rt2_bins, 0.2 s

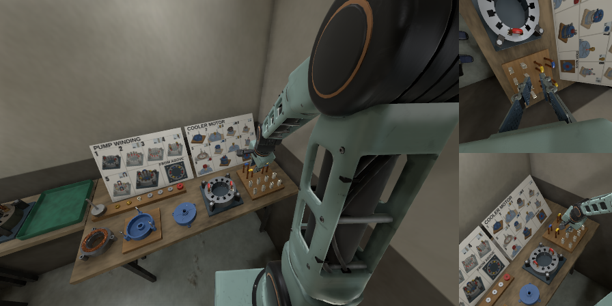R 489 -13 167, 38 -1 -92, 87 32 36, 24. Base. Camera 2 131 696, 74 -4 -67, -5 -100 0

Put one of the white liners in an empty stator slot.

0 131 129 110 128 153 128 210 128 128 128
